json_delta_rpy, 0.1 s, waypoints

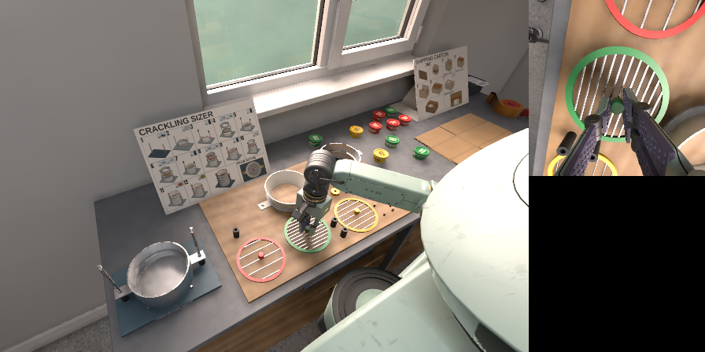R 544 -147 55, 0 0 -100, 95 31 0, 16. Base. Camera 180 211 736, 64 -35 -69, -48 -88 0

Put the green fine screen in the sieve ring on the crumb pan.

{"arm": {"position": {"x": 7.6, "y": 44.5, "z": 39.0}, "rotation": {"roll": 0.2, "pitch": 0.0, "yaw": -0.4}, "grip": 0.07}, "base": {"forward": -0.2, "left": -0.2, "turn_left": 0.0}}
